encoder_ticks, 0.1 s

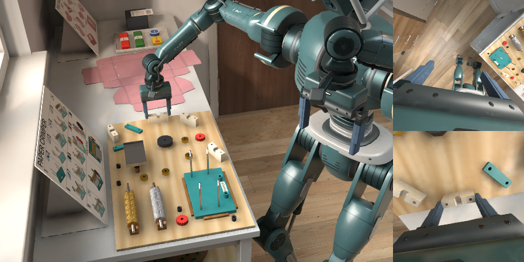R joints 93 103 -125 87 -89 58 -76, 235 -626 45, -1 -1 -100, 87 -49 0, 73. L joints 138 44 -107 96 -54 104 -129, 405 217 478, 0 0 -100, 0 -100 0, 110. Torso joints 414. Base. Camera 1103 657 1065, -51 -63 -58, -75 66 -4
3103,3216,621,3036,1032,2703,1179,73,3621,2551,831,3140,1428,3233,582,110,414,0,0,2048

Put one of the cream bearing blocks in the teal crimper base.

3103,3224,635,3051,1021,2716,1189,62,3620,2552,831,3140,1428,3233,582,110,414,0,0,2048
